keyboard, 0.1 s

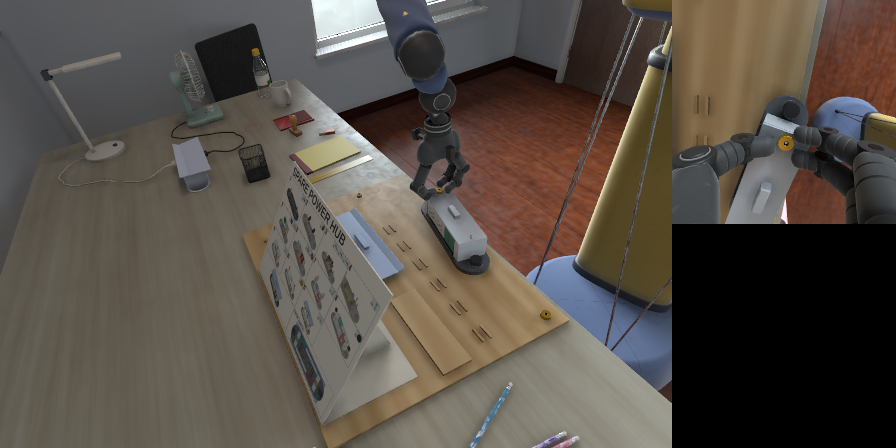R 182 624 813, 5 100 3, 86 -6 50, 18, tips 0 -21 158, 15 20 160, -15 20 160. Camera 707, -9 65 76, 99 13 0

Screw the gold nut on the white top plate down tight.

> d1 q11 x1
